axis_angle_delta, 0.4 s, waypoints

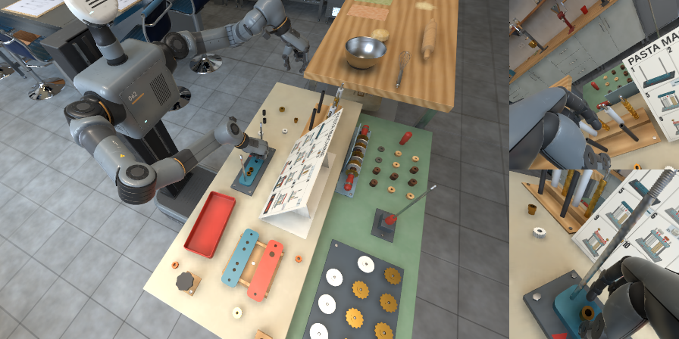R 518 89 46, -5 12 -99, 92 39 0, 15, tips 17 24 124, 25 68 125, 6 44 75, -13 40 67. L 562 338 322, 0 0 -100, -97 -26 0, 19, tips 17 -21 123, 26 -71 125, 6 -44 75, -13 -40 67. Base. Camera 799 -430 857, -27 46 -85, 89 44 -5

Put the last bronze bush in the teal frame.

right position: 6.2 -8.1 7.1; rotation: -0.31 -0.07 -0.95 18.2; gripper: 1.4; thumb: 0.0 0.1 0.0; index: 0.0 0.0 0.0; middle: 0.0 0.0 0.0; ring: 0.0 0.0 -0.1
left position: 1.2 2.1 -13.3; rotation: 0.94 0.31 0.11 3.8; gripper: 1.9; thumb: 0.0 0.0 0.0; index: 0.0 0.0 0.0; middle: 0.0 0.0 0.0; ring: 0.0 0.0 -0.1
